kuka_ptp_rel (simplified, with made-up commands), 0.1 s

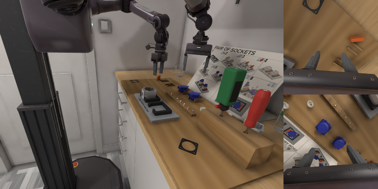R joints 106 6 -119 55 -76 28 87, 615 -83 157, 0 0 -100, -79 61 0, 86. L joints 105 25 -119 92 -67 12 100, 508 120 88, 0 0 -100, 83 55 0, 58. Torso joints 814. Base. Camera 157 -675 317, 28 87 -41, 96 -28 5

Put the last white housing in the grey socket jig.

R: PTP_REL {A1 0.05, A2 -0.15, A3 -1.86, A4 -1.09, A5 1.18, A6 1.47, A7 4.96}
L: PTP_REL {A1 -0.27, A2 1.55, A3 -0.85, A4 -2.44, A5 0.30, A6 0.37, A7 -0.69}
